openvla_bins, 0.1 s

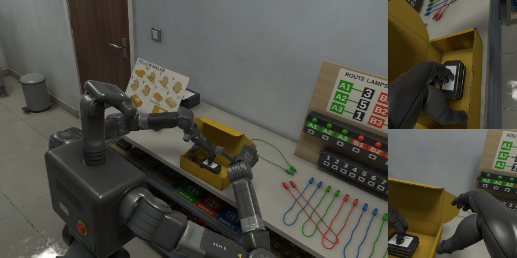R 179 115 1250, -18 25 95, 67 -68 30, 88, tips 15 -4 125, 21 98 126, 4 100 126, -12 100 121, -28 99 105. L 29 145 1414, -19 82 54, -98 -19 -6, 71, tips 15 -4 124, 21 -90 126, 4 -90 125, -13 -90 122, -28 -92 108. Base. Camera 1805, 7 -84 -54

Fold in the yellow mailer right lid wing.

136 134 126 126 118 139 227 128 129 128 128 128 128 128 128 128 128 128 128 128 128 128 128 128 128 128 128 128 193 128 128 128 128 128 128 128 128 128 128 128 128 128 128 128 128 128 128
